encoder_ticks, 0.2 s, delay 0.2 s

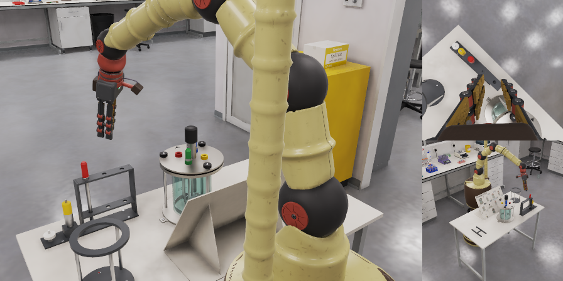R joints -10 16 24 76 -1 47 -35, 732 119 344, 28 3 -96, 69 -70 18, 36. Torso joints 248. Base. Camera -361 529 810, 74 -54 -41, -59 -81 1
1934,2231,2325,2908,2032,2588,1646,36,248,0,0,2048

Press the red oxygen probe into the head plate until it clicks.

1890,2382,2253,2759,2043,2794,1927,36,248,0,0,2048
